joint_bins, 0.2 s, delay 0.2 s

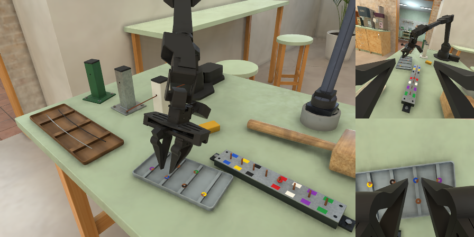R joints 42 26 90 165 -50 43, 461 -162 41, 31 2 -95, 12 -99 2, 23. L joints 16 -5 141 106 69 49, 327 202 204, 17 -98 -7, -98 -17 11, 66. Camera 758 180 419, -61 -62 -50, -69 72 -5

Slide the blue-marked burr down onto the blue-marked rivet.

128 128 128 128 128 128 88 128 128 128 128 128 128 255
